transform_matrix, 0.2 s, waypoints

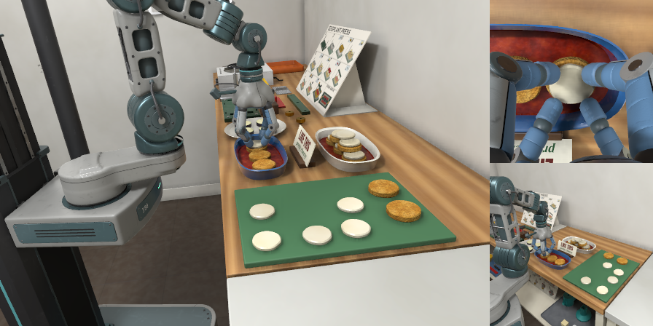R 433 198 43, 0 0 -100, 56 83 0, 36, tips 0 -28 157, 27 0 156, 0 27 157, -27 0 157. Base. Camera 497 -712 390, -10 90 -42, 99 7 -8
matrix: -0.826 0.564 0.001 0.433 0.564 0.826 0.002 0.198 0.001 0.002 -1.000 0.043; gripper: 0.036; thumb: 0.000 -0.028 0.157; index: 0.027 0.000 0.156; middle: 0.000 0.027 0.157; ring: -0.027 0.000 0.157
base: 0.000 0.000 0.000

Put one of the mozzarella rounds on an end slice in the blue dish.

matrix: -0.826 0.564 0.000 0.433 0.564 0.826 0.002 0.198 0.001 0.002 -1.000 0.043; gripper: 0.045; thumb: 0.000 -0.031 0.158; index: 0.032 0.000 0.157; middle: 0.000 0.031 0.158; ring: -0.031 0.000 0.158
base: 0.000 0.000 -0.001
